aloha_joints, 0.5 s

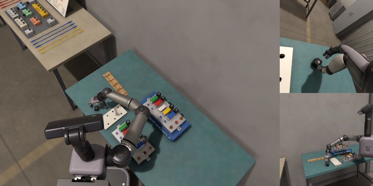R joints 88 28 77 87 -66 -46 -42, 489 59 906, -1 0 -100, 2 100 0, 34, tips 12 16 104, 20 62 106, 5 62 105, -8 33 55. Torso joints 793. Base. Camera -231 -223 2323, 51 -2 -86, 2 -100 4
[1.539, 0.494, 1.351, 1.522, -1.159, -0.804, -0.730, 0.42, 0.012, 0.016, 0.104, 0.020, 0.062, 0.106, 0.005, 0.062, 0.105, -0.008, 0.033, 0.055, 0.793, 0.000, 0.000, 0.000]

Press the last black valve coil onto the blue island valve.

[1.509, 0.484, 1.338, 1.503, -1.167, -0.779, -0.751, 0.43, 0.012, 0.016, 0.104, 0.020, 0.062, 0.106, 0.005, 0.062, 0.105, -0.008, 0.033, 0.056, 0.793, 0.000, 0.000, 0.000]
